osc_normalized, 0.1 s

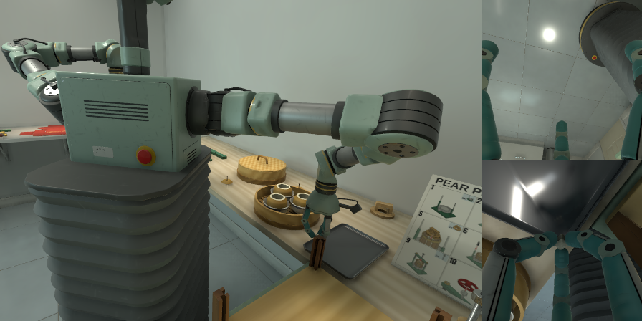R 114 -505 64, 0 0 -100, -70 71 0, 12, tips 0 -15 146, 12 6 147, -12 7 147. L 376 298 351, 0 0 -100, 0 -100 0, 142, tips 0 82 147, 71 -41 147, -71 -41 147. Base. Camera -533 -336 490, 94 12 -30, 14 -99 5

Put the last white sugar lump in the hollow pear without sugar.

[0.098, 0.039, 0.095, -0.001, 0.000, -0.097, 1.00, 0.000, 0.000, 0.000, 0.000, 0.000, 0.000, 0.000, 0.000, 0.000, -0.002, 0.001, 0.000, 0.000, 0.000, 0.000, -1.00, 0.000, 0.000, 0.000, 0.000, 0.000, 0.000, 0.000, 0.000, 0.000, 0.000, 0.000, 0.000]
